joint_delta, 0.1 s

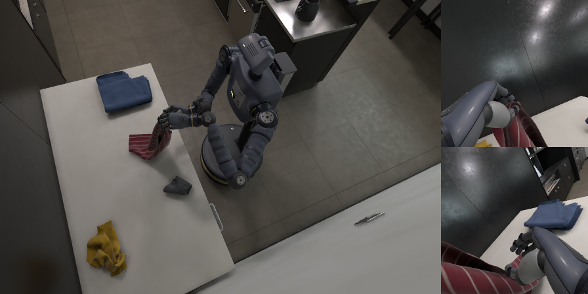R joints 17 2 -49 125 -51 -91 124, 514 -38 1000, 88 37 -31, 39 -92 1, 29, tips 15 26 124, 21 69 125, 4 71 125, -12 71 122, -28 73 109. L joints 75 42 -61 131 20 -72 83, 549 51 1161, 61 -42 -67, -74 0 -67, 0, tips 17 -52 120, 21 -62 127, 3 -55 123, -12 -52 121, -28 -54 110. Torso joints 659. Base. Camera 654 685 2252, -26 -34 -90, -91 39 11

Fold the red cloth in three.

R511481504472499505508504t500496500i500502500m500500500r500500500l500500500 L500499500499500500500500t504474482i498529487m501507496r500500500l500500500
